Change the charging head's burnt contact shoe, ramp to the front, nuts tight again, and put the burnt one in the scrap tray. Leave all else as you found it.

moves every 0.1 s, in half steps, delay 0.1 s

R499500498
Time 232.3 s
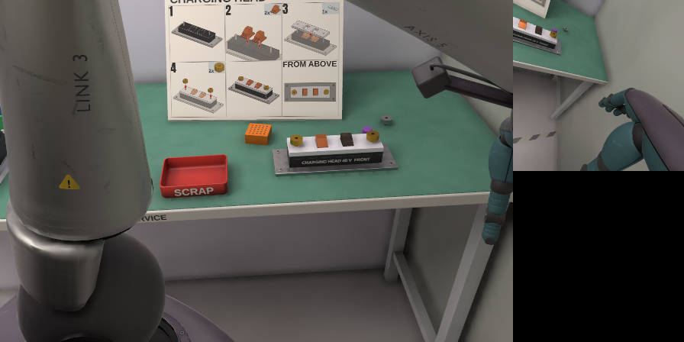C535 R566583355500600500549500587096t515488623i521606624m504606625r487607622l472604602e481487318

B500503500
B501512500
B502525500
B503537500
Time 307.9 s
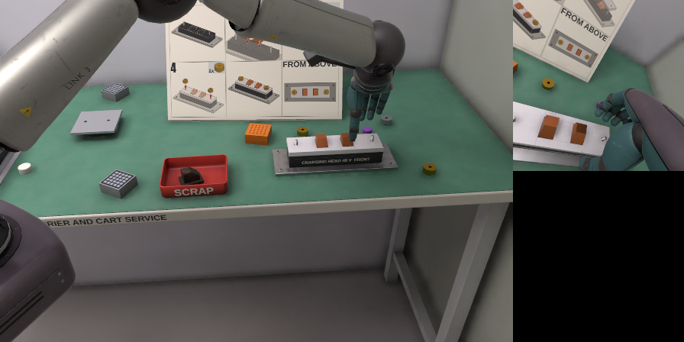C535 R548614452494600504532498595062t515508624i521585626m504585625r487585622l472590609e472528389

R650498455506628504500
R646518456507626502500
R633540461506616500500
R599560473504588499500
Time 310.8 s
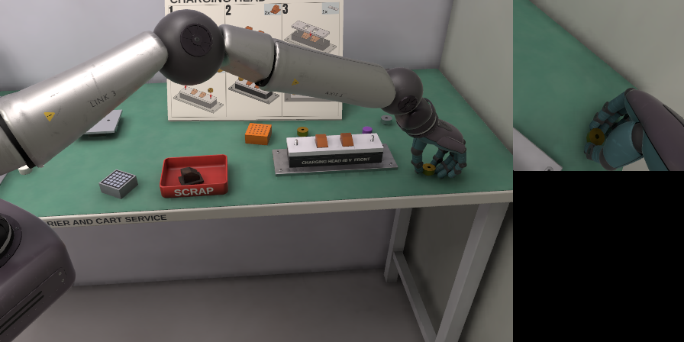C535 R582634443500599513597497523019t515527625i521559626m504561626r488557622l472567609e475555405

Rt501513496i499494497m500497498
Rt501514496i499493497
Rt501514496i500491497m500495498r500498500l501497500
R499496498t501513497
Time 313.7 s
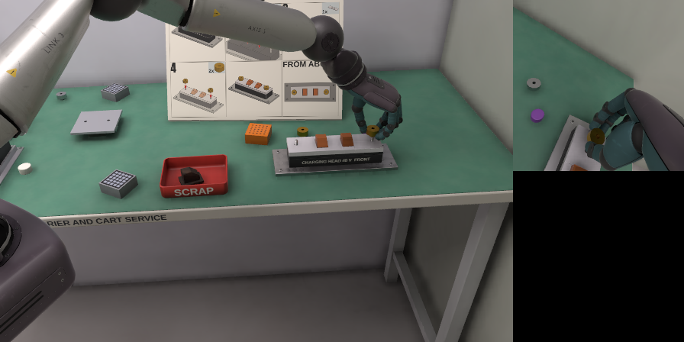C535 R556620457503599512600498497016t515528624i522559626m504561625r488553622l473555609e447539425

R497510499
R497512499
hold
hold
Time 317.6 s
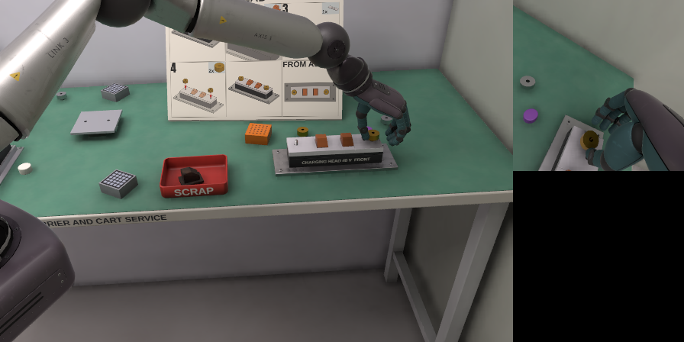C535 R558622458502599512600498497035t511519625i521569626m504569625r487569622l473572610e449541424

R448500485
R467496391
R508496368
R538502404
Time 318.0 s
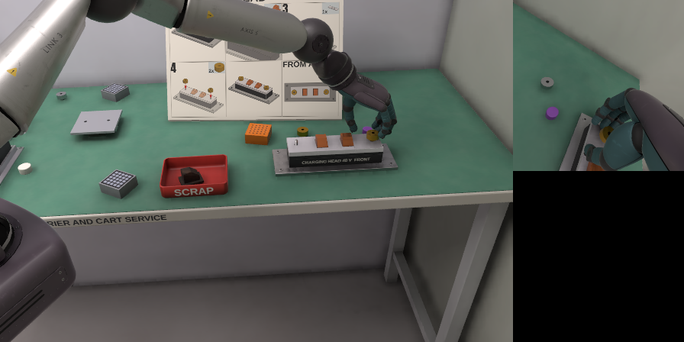C535 R553622459504599513600497498033t515525624i521569626m505576627r488573623l473572610e444540427

R543502506
R529500600
R489502623e486578545
R453500593
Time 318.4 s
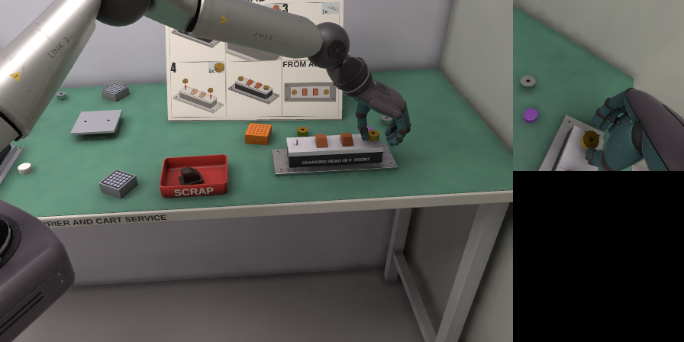C535 R558622458502599512600498497034t511519625i521569626m504569625r487569622l473572610e449540424

R450500484
R467496391
R508496368
R540500403
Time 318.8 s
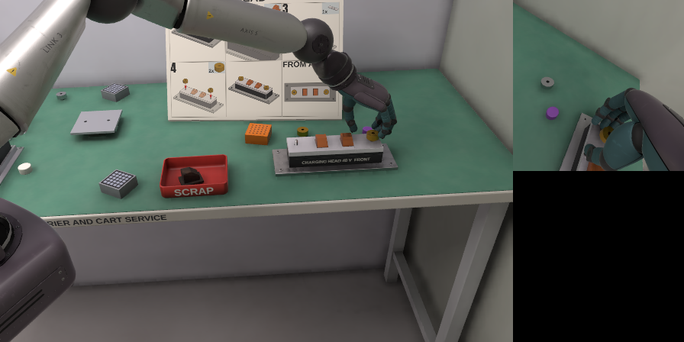C535 R553622459504599513600497498033t515525624i521569626m505576627r488573623l473572610e444540427

R543502506
R529500598
R487502624
R453500593
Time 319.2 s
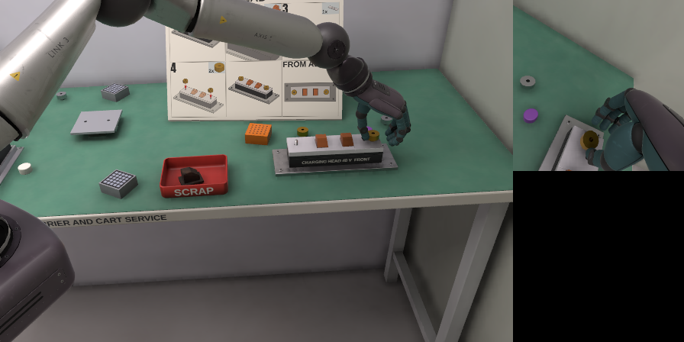C535 R558622458502599512600498497034t511519625i521569626m504569625r487569622l473572610e449540424

R450500484
R466496389
R508496368
R538502404
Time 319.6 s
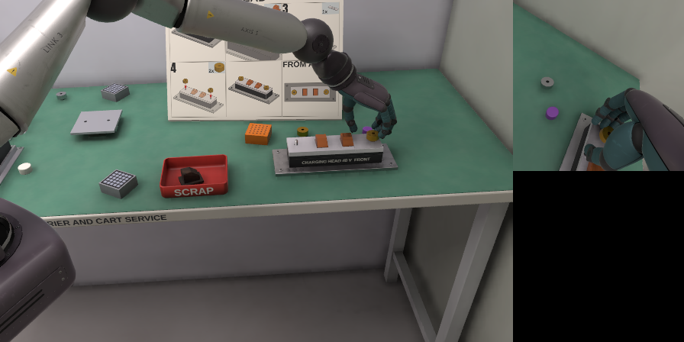C535 R553622459504599513600497498033t515525624i521569626m505576627r488573623l473572610e444540427

R543502508
R531500599
R489500623e485580546
R452500592e456538543
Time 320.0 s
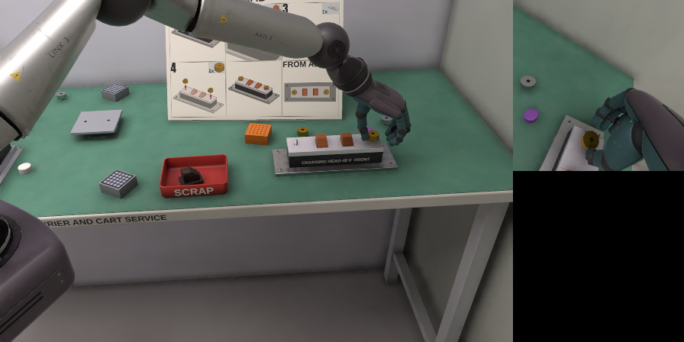C535 R558622458502599512600498497034t511519625i521569626m504569625r487569622l473572610e450540424

R448500485e454470514
R467496391
R508498368
R540502403
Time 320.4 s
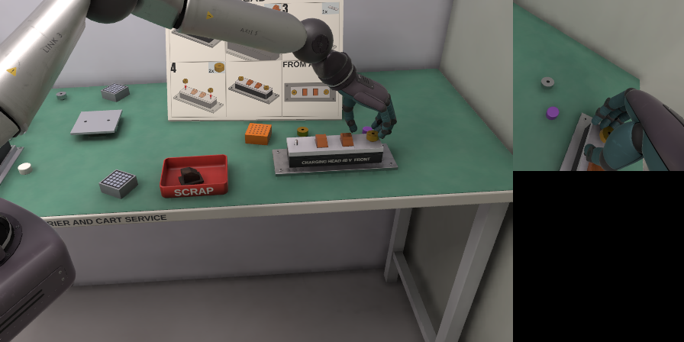C535 R553622459504599513600497498033t515525624i521569626m505576627r488573623l473572610e444540428

R543502506
R531500599
R489502623
R452500592
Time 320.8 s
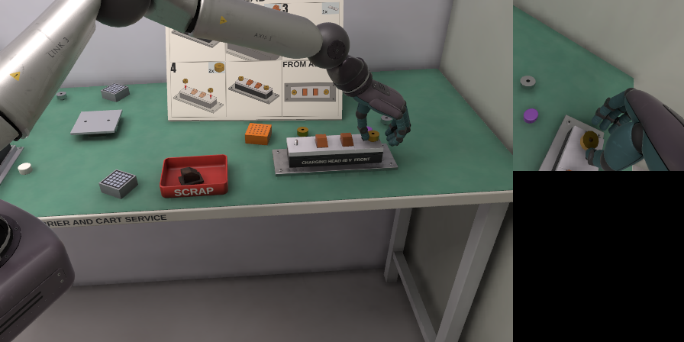C535 R558622458502599512600498497035t511519625i521569626m504569625r487569622l473572610e449541424

R448498485
R466496389
R508496368
R540502403
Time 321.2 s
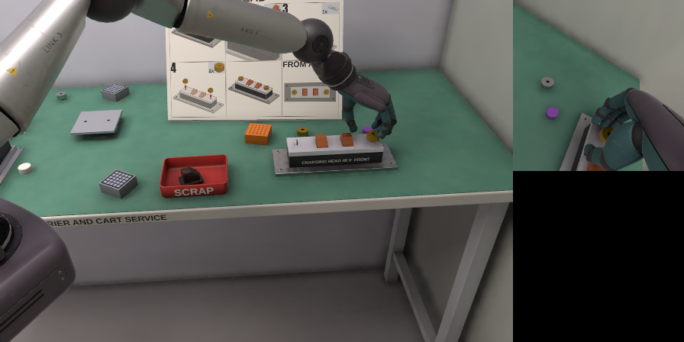C535 R553622462503599513600497498030t515525624i521569626m504571626r488577623l473572610e444540427

R543502508
R529500600
R487502624
R452500592
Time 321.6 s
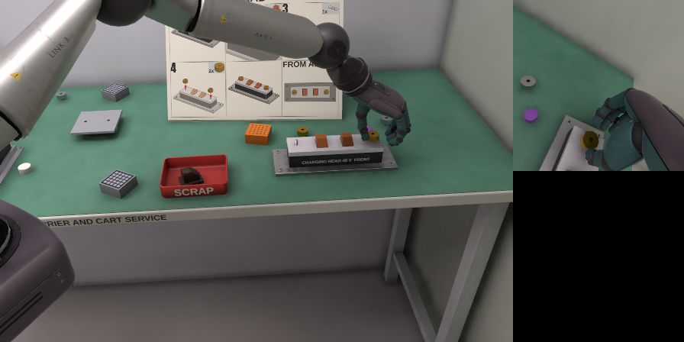C535 R558622458502599512600498497034t511519625i521569626m504569625r487569622l473572610e450540424

R450500484e454472514
R467496391e475426479
R508496368e514438461
R537502397r499491498e540476462
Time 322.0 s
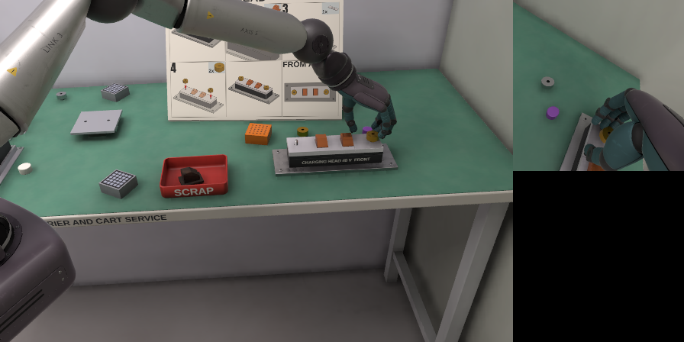C535 R553622459504599513600497498033t515525624i521569626m505576627r488574623l473572610e444540427

R531504468m500493498r500498499e530516489
R510502535i499497499m500499500
R493504551
R489502536
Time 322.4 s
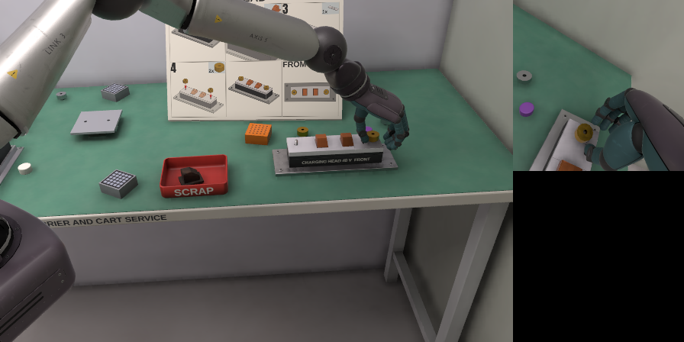C535 R556623454503599513600498497029t515525624i521569625m504569625r487569621l473572610e448538424

hold
hold
hold
hold
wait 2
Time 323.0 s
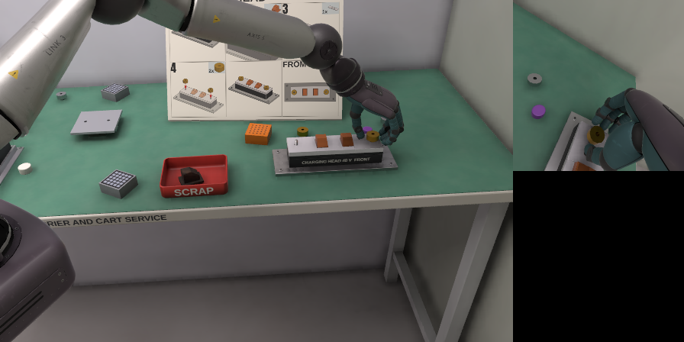C535 R555623457503599512600498497029t515525624i521568625m504569626r487569621l473572610e447540426

R501498497
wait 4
R499498498500502500500t500505500i500496500m500494500r500496500l500496500
R499498496500504500500
Rt500505500i500496500m500494500r500496500l500495500
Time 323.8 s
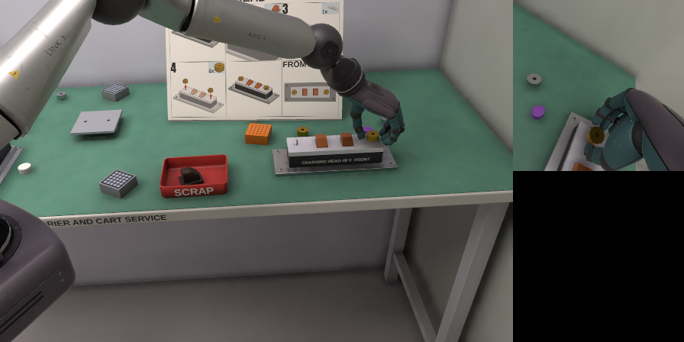C535 R556623457503599512600498497027t515526624i521568625m504568626r487568621l473571610e447540426

Rt500499500i500496500m500494500r500496500l500495500
R499498498500502500500i500496500m500499499r500496500l500495500
R499500498500504500500t500508498i500497499m500498498r500494500l500494500
R497500499500506500500t502523493i499492497m500495497
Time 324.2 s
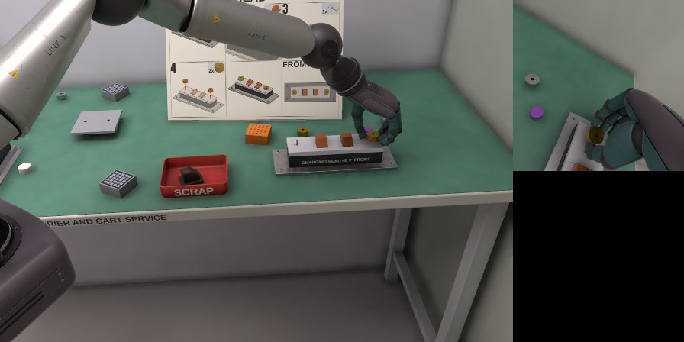C535 R556623457503599512600497495021t515527625i521563626m504562626r487563621l473564610e447541426

R497498499500512500500t503532488i499486495m501491497
R499498498500524500500t503524492i499488496m501492498
R501498497500536500500i500487496m501491497
R499498498500546500500t504526490i499485495m500490496
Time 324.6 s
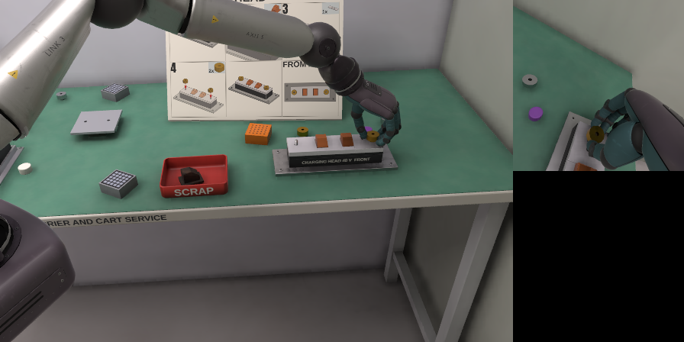C535 R555623457504599512599498490017t514531624i521563625m504563626r487558621l473560610e445543428

R499498498500554500500t505530488i499484494m500489495
R499498498499560498500t507533486i499483494m500488495
R499498496499562498500
R498498494499558498500t505531486m501486494
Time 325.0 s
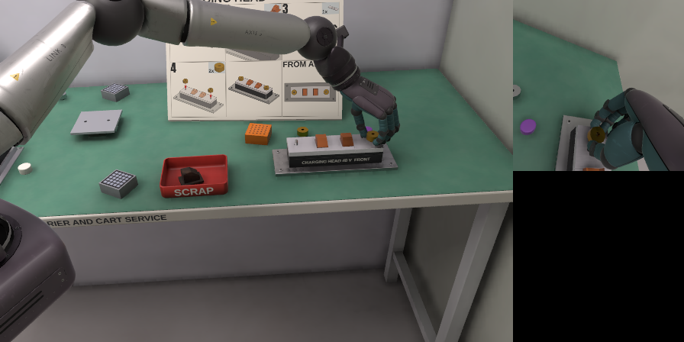C535 R556623457506599511593498464015t514532624i521561625m503564626r487558621l473560610e443552432

R499498492500552500500i498485494
R499498492500538500500
hold
Rt508530487m501484493
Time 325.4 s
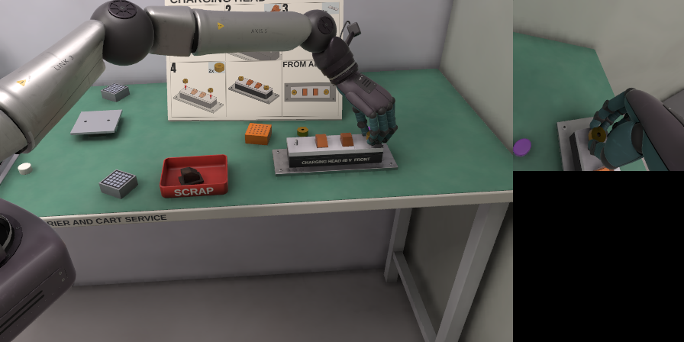C535 R556623458510599509580497440015t513533624i522560625m504565626r487558621l473560610e446559433

hold
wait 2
R499498498500500500500t510530486i499486494
hold
hold
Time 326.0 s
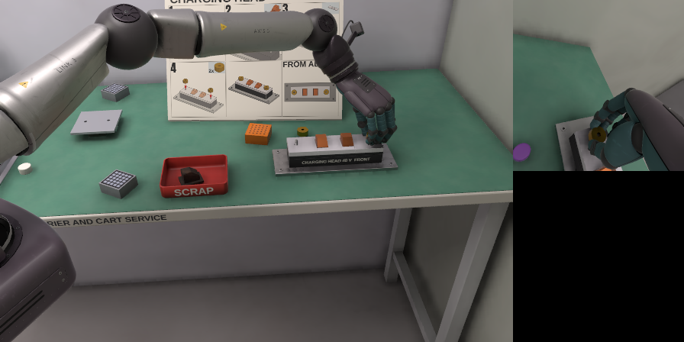C535 R556623458511599508577497437015t513533624i522560625m505565626r487558621l473560610e447560432

R499498496
R499498498t508530487m500483492
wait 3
R498498494t506522492i498491496m500488495
R497498491501500502500t502506498i499497499m500496499
R497498491501502502500t500499500i500501500m500501500r500501500l500501500
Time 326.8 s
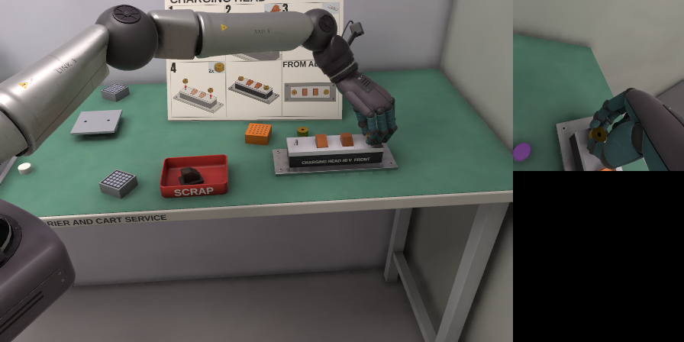C535 R556623458511599508578497437015t514533624i522560624m505565626r487558621l473560610e447561432

R497494491t500497500i501503500m500503500r500504500l500504500
R495476493t500494500i501505500m500505500r500507500l500507500
R490456501500496500500t500482500i500519500m500516499r500520500l500517500
R466444523500476500500t501481500i499521500m500513499r500518500
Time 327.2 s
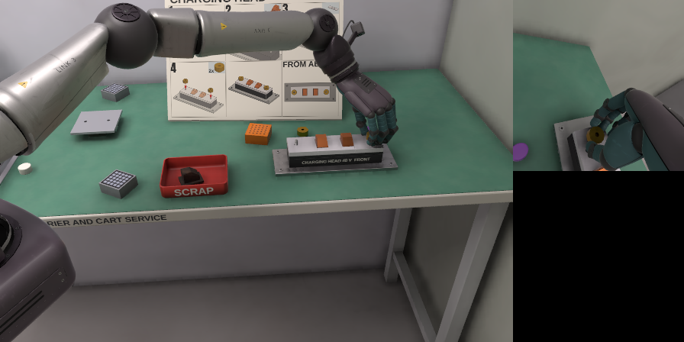C535 R556622457510599508577498437023t514528624i523564625m505569626r487562621l473564610e447560432

R438446546500452500500t501488500i498512500m499508499r500513500l500514499
R411460566500430500500t500497500i499502500r500505500
R394476576500416500500t500501500
R385492582499410498500
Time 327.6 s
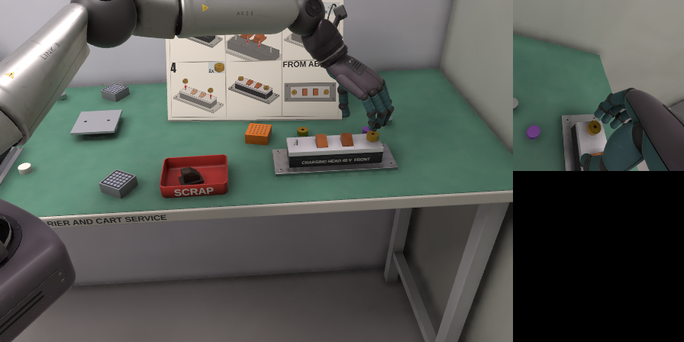C535 R549614462508599510588498453055t515512624i521582625m504581625r487580621l473582609e438550434

R385506582499410498500t500501500
R392528577499416498500
R407548567500426500500
R432562548500448500500e505476485
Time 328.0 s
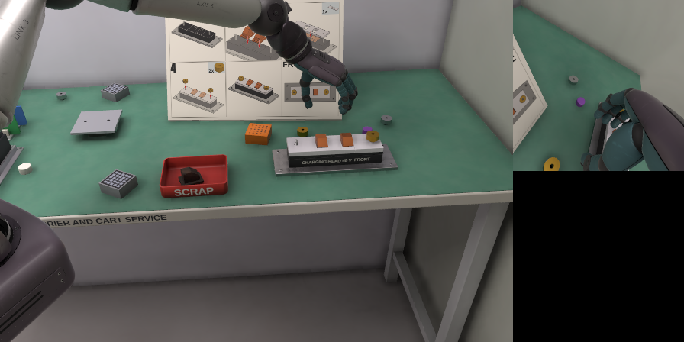C535 R531614475503599512600497499053t515513624i521581625m504581625r487581621l473583609e426535432

R460560529500468500500e511500496
R481544513
hold
R497510499
